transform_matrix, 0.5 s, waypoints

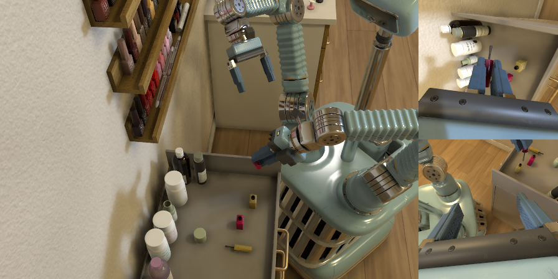R 284 -171 224, 15 73 -67, 99 -10 12, 94. L 427 11 163, 51 -52 -69, -41 56 -72, 15. Camera 890 519 1101, -33 -54 -78, -80 59 -7
right matrix: -0.020 0.988 0.153 0.284 0.678 -0.099 0.729 -0.171 0.735 0.119 -0.667 0.224; gripper: 0.094
left matrix: -0.757 -0.408 0.510 0.427 -0.648 0.560 -0.515 0.011 -0.076 -0.721 -0.689 0.163; gripper: 0.015

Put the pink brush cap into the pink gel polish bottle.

right matrix: -0.021 0.988 0.154 0.284 0.678 -0.100 0.728 -0.171 0.735 0.120 -0.668 0.224
left matrix: -0.714 0.428 0.554 0.491 0.059 0.825 -0.562 0.052 -0.698 -0.368 -0.614 0.138; gripper: 0.000
